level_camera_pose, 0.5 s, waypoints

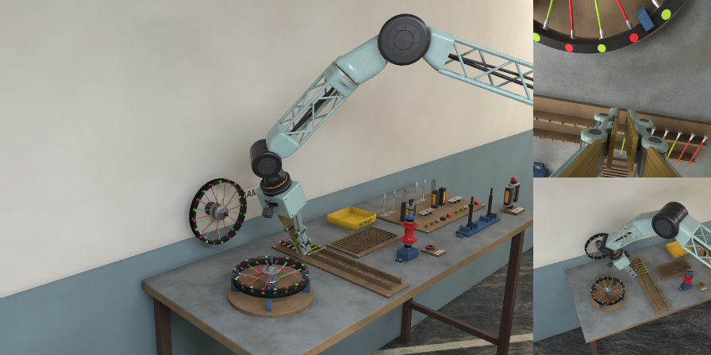R 106 662 1523, 33 90 29, -69 2 72, 10. Base. Camera 733, 0 28 96, 100 0 0
R526666631533590529431502572010 B500500500

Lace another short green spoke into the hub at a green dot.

R526671635532590530432500573010
